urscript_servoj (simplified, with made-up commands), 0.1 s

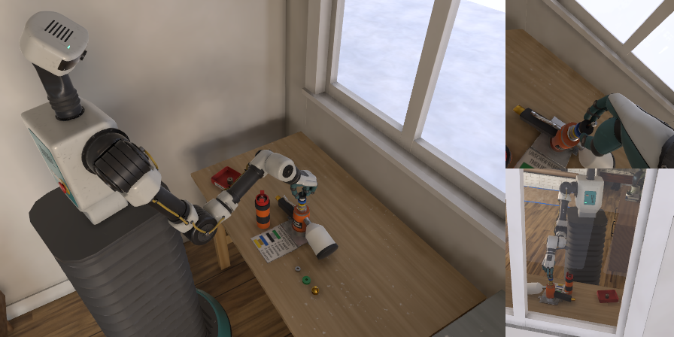R joints 20 6 90 -1 -73 13, 549 -285 208, 1 2 -100, 98 -22 0, 25, tips 15 28 124, 23 68 126, 6 68 125, -10 43 56, -22 42 51. Torso joints 454. Base. Camera -222 -911 1213, 49 56 -66, 72 -69 -5
servoj([0.3405, 0.0972, 1.5647, -0.0241, -1.2673, 0.2266])
rq_move(190)
set_thumb([0.015, 0.028, 0.124])
set_index([0.023, 0.068, 0.126])
set_middle([0.006, 0.068, 0.125])
set_ring([-0.010, 0.043, 0.056])
set_little([-0.022, 0.042, 0.051])
set_torso([0.454])
set_base([0.000, 0.000, 0.0000])

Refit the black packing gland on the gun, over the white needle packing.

servoj([0.3426, 0.1051, 1.5865, 0.0011, -1.2842, 0.2116])
rq_move(159)
set_thumb([0.015, 0.021, 0.124])
set_index([0.023, 0.075, 0.126])
set_middle([0.006, 0.075, 0.125])
set_ring([-0.010, 0.042, 0.058])
set_little([-0.021, 0.042, 0.052])
set_base([0.000, 0.000, -0.0001])
